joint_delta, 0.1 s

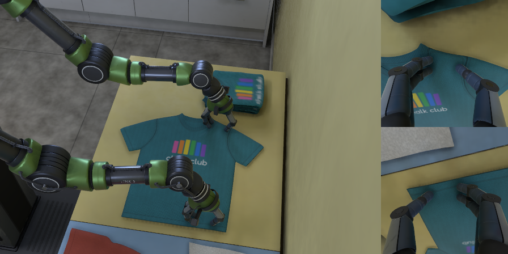R joints -10 31 61 -13 -54 -159, 715 -129 778, 0 0 -100, -99 12 0, 44, tips 0 -30 146, 12 31 147, -12 31 147. L joints 5 30 63 15 -55 156, 714 248 778, 0 0 -100, 97 -26 0, 44, tips 0 30 145, 12 -30 147, -12 -31 146. Torso joints 584. Base. Camera 779 -758 1994, -10 63 -77, 99 17 0

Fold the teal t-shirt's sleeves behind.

R500500494498505502492t500505499i500496500m500496500 L500501493502505498492t500496499i500504500m500504500 B500500500
